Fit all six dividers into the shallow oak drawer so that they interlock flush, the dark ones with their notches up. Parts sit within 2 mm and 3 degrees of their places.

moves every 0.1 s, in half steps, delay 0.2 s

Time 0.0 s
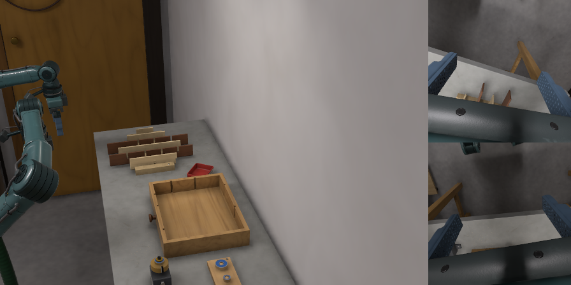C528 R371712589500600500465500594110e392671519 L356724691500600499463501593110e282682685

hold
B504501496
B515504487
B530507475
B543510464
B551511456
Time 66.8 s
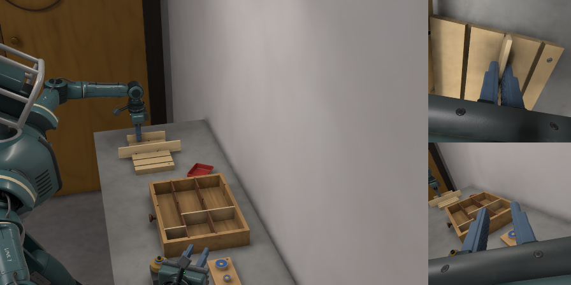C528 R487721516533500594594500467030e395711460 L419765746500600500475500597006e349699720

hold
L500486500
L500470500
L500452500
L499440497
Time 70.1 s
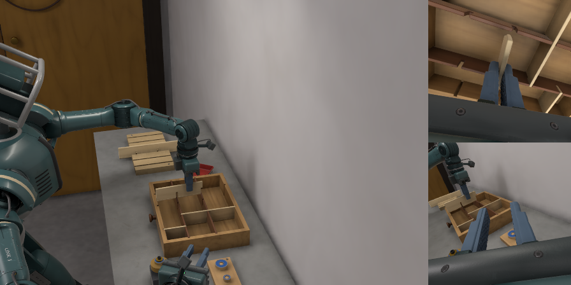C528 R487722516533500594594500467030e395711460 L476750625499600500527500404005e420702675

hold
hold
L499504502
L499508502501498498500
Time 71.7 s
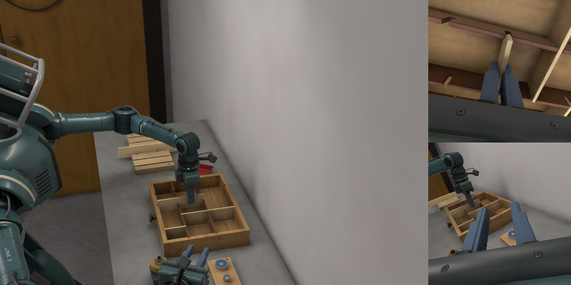C528 R487721516533500594594500467030e395711460 L477761624500600500524500403005e420707674

L500520500
L500516500
hold
hold
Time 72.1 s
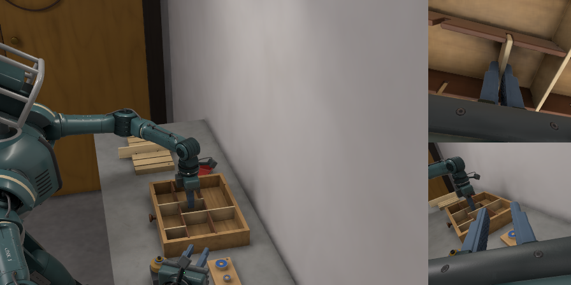C528 R487721516533500594594500467030e395711460 L476765624500600500524500403005e420709673

L500502500502500501513
hold
hold
hold
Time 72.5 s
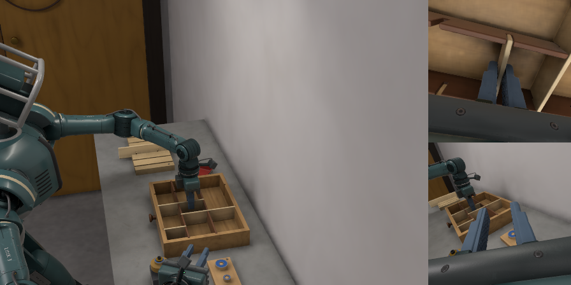C528 R487721516533500594594500467030e395711460 L476766624500600500524500403013e420710673

L500498500498500499512
L500484500
L499468502
L500446500
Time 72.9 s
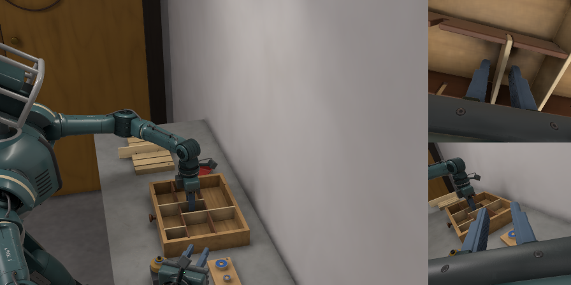C528 R487721516533500594594500467030e395711460 L476766624500600500524500403030e420710673

L499436502502498501500
L495442511502490501500
L485458526500476500500e490478526
L475480552498452499500e472490553
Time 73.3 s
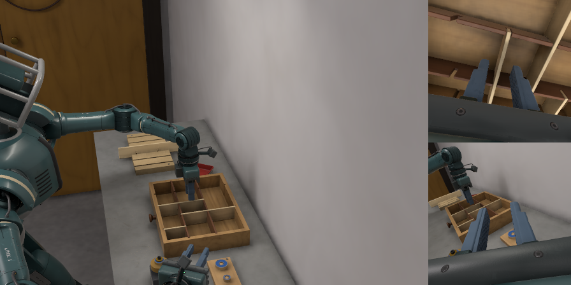C528 R487721516533500594594500467030e395711460 L476754625500600500525500403030e420705674

L466494577498432499500e460498570
L460502585499424502500
L460500585500422500500
L461500583500422500500
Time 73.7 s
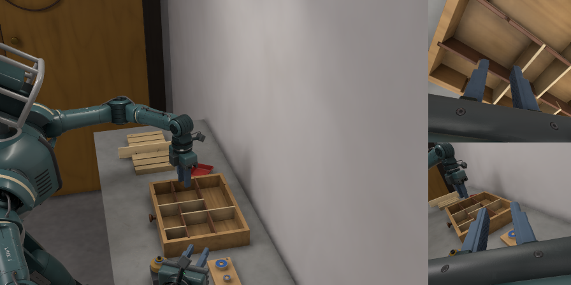C528 R487722516533500594594500467030e395711460 L470750638500600500561500421030e415703684

L460500585500422500500
L460502585500422500500
L460500585500424500500
L460500585500422500500
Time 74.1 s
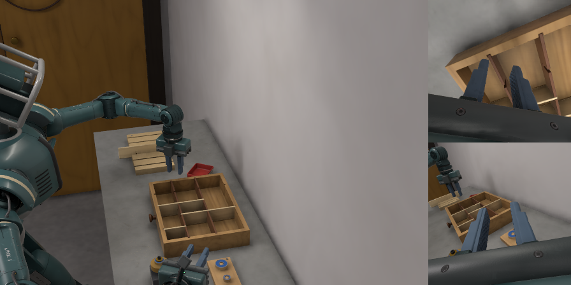C528 R487721516533500594594500467030e395711460 L461750656500600500595499468030e403704698

L461500583500422500500e436490543
L461502583499424502500
L461500583499422502500
L461500583500422500500
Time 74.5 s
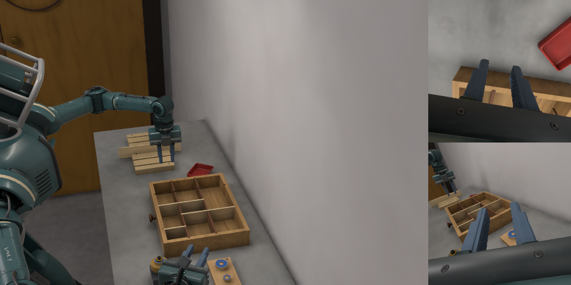C528 R487721516533500594594500467030e395711460 L453750675500600500596500527030e388704709

L461500583500424500500
L461500583500424500500
L461502583500424500500
L460506585500422500500
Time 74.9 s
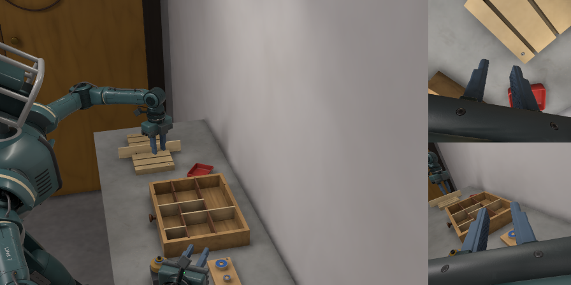C528 R487721516533500594594500467030e395710460 L444750693500600500565500576030e374702716

L458510584500422500500
L461518583500424500500
L463522578500428500500
L472520560500444500500
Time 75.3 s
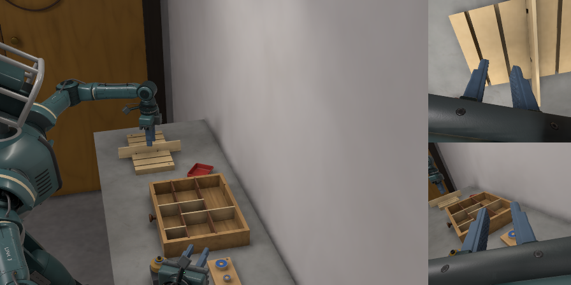C528 R487721516533500594594500467030e395710460 L435751712500600500512500599030e362701719

L483512536500466500500
L492506516500484500500
hold
hold
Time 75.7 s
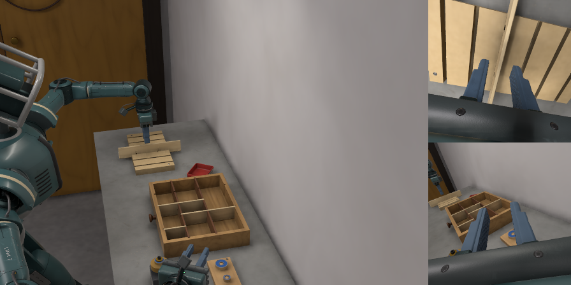C528 R487721516533500594594500467030e395710460 L430755724500600500475500597030e355700720

L500500500
L500502500
L501512498
L501524498
L501536498500502500500
L500542500500502500486
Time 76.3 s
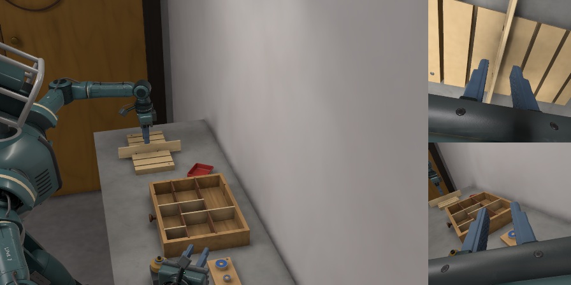C528 R487721516533500594594500467030e395710460 L429756724500600500475500597030e355700720

L500534500
L500522500
L501512498
hold
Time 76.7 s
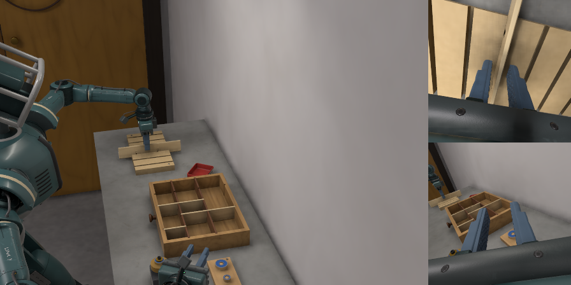C528 R487721516533500594594500467030e395710460 L429764723500600500476500597017e355701720

hold
L500498500500500500484
hold
hold
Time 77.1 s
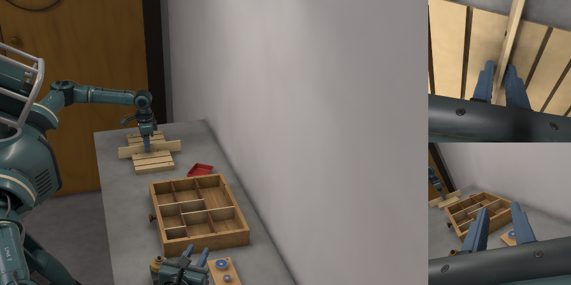C528 R487721516533500594594500467030e395710460 L430766723500600500476500597016e355701719

hold
L500500500
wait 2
L500486500
L500470500
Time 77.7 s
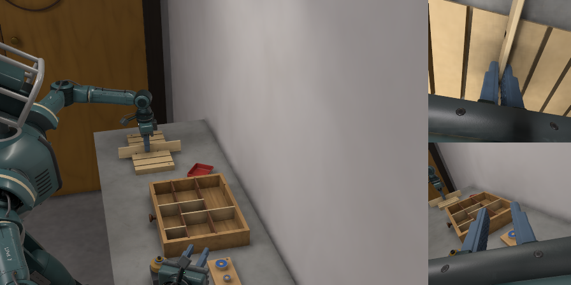C528 R487721516533500594594500467030e395710460 L430765723500600500475500597005e355701719

L500450500
L499438497
L507434486
L519436465
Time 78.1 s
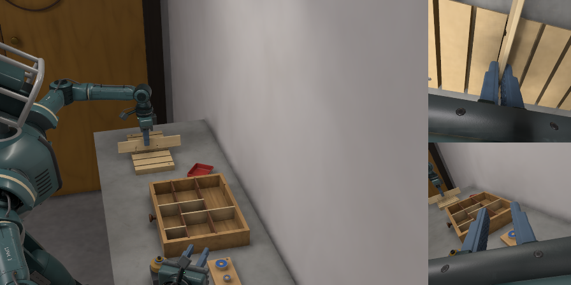C528 R487721516533500594594500467030e395710460 L430757723500600500476500597005e355700720

L537448431e546498497
L553462403e566498491
L559480391
L560494387
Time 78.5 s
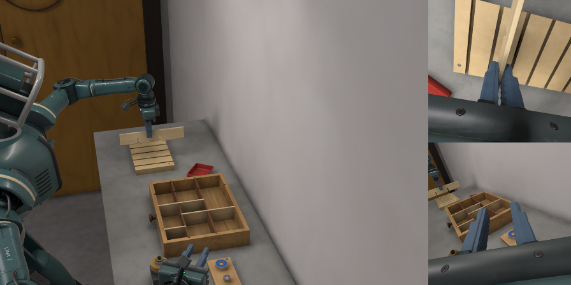C528 R487721516533500594594500467030e395710460 L436745712500600500476500597005e360700719

L559500389
L560500387500502500500
L560500387
L559500389
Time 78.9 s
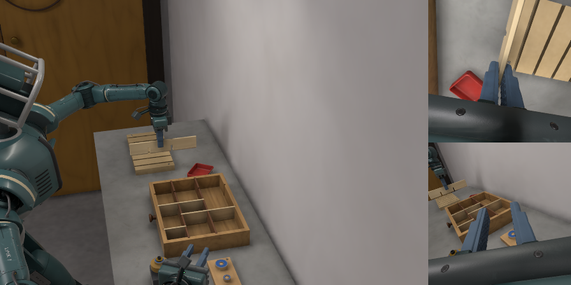C528 R487721516533500594594500467030e395711460 L449744687499600500476500597005e377701715

L560506387e585502443
L559514389e581498437
L560522387498502499500
L558528392
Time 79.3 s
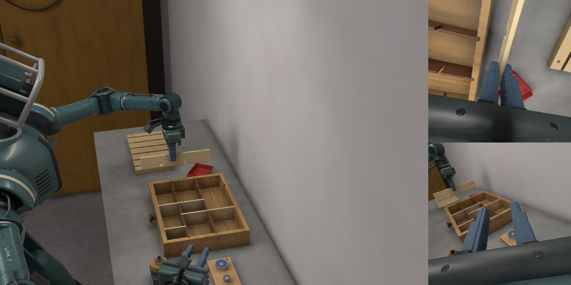C528 R487721516533500594594500467030e395711460 L462744663499600500476500597005e397703703

L543526419
L525518452
L511510481
L504504495
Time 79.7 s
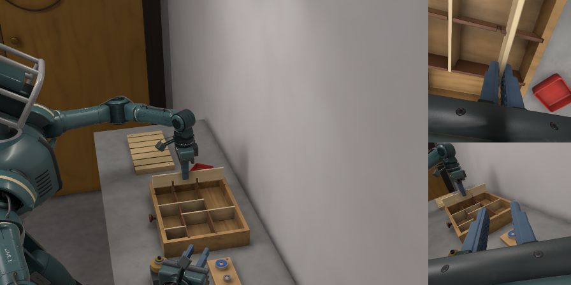C528 R487721516533500594594500467030e395711460 L472750642499600499477500597005e412704688

hold
hold
L499504502
L498510504501500498500
L498512504
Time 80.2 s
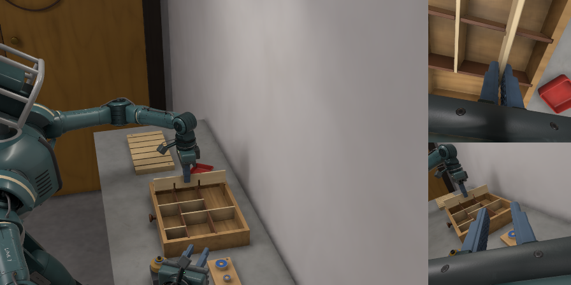C528 R487721516533500594594500467030e395711460 L473751641499600499477501597005e414705685

L499512502
L500516500
L500520500
L500526500
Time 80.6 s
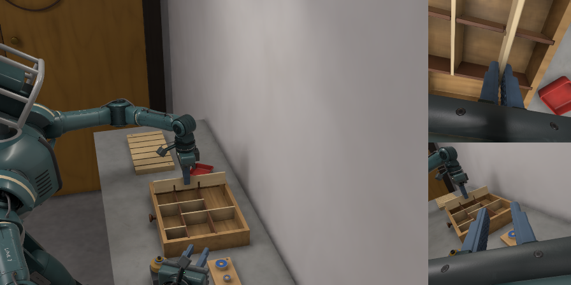C528 R487721516533500594594500467030e395711460 L473753641500600499477501597005e413706686

L502528501
L502522501
L500514500
L500512500
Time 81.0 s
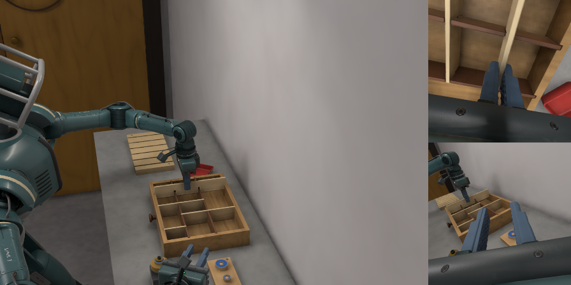C528 R487721516533500594594500467030e395711460 L473759641500600499477501597005e413709686

L500514500
L500518500
L502522501
L502522501
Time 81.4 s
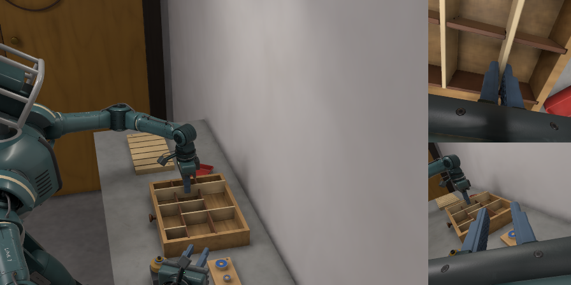C528 R487721516533500594594500467030e395711460 L473762641500600499477501597005e412710686

L502516501
L502508501
hold
hold
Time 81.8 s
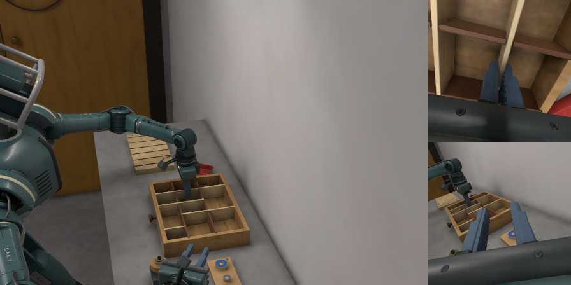C528 R487721516533500594594500467030e395711460 L473766641500600499477501597005e412712685

L502504501500500500513
hold
hold
hold
L498492499500500500512
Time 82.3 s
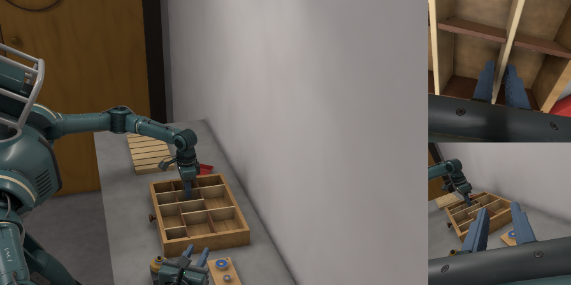C528 R487721516533500594594500467030e395711460 L473766641499600499477501597018e412712685

L498482499
L500462500
L500438500e503468504
L492424498e501460507
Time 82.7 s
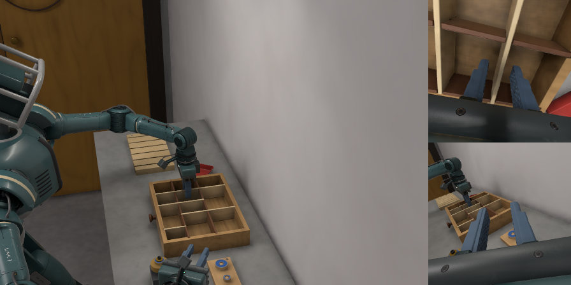C528 R487721516533500594594500467030e395711460 L473764641499600499477500597030e412712685

L480418495
L459420489
L431422483e483462527
L413432479e477452535
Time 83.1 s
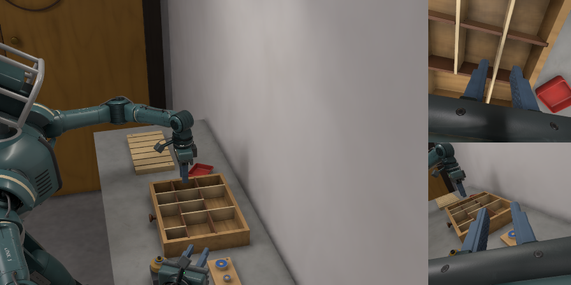C528 R487721516533500594594500467030e395711460 L470747640500600499477501597030e413704687

Re500502500 L407454476502500501500e473450534
L423478481e476470526
L447492486e487488514
L471500491e491494509
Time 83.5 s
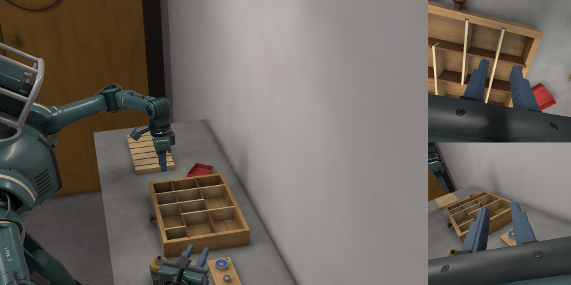C528 R487721516533500594594500467030e395711460 L452734636500600500477500597030e408695693

Le496498505
Re500496500
L500500500500500500500
hold
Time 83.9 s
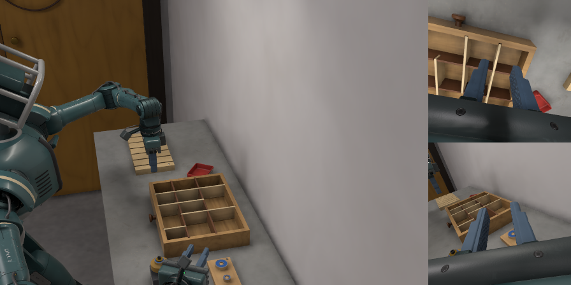C528 R487721516533500594594500467030e395711460 L446734634499600500477500597030e406693696

hold
hold
hold
hold
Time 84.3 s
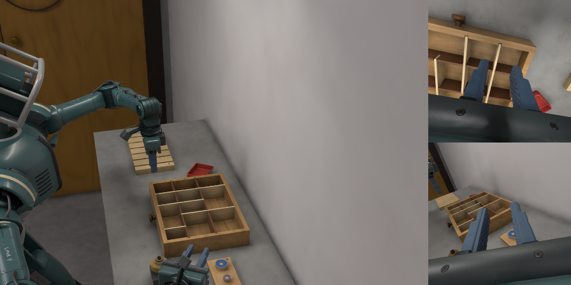C528 R487722516533500594594500467030e395710460 L446734634500600500477500597030e406693696

hold
hold
hold
hold
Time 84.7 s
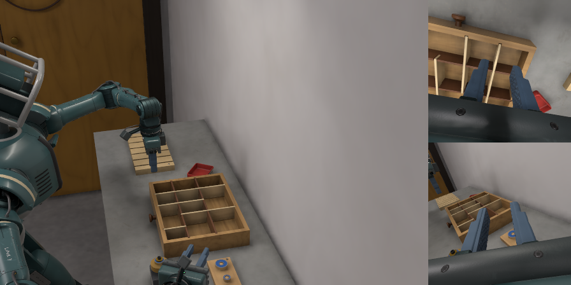C528 R487721516533500594594500467030e395711460 L446734634499600500477500597030e406693696

hold
hold
hold
hold
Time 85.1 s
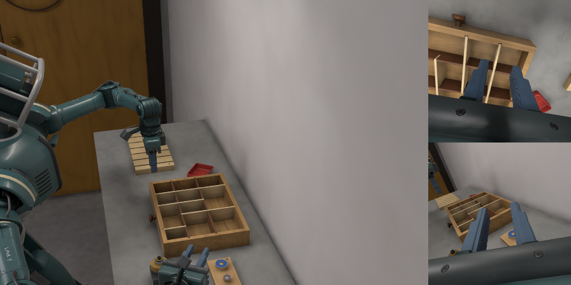C528 R487721516533500594594500467030e395710460 L446734634499600500477500597030e406693696

done
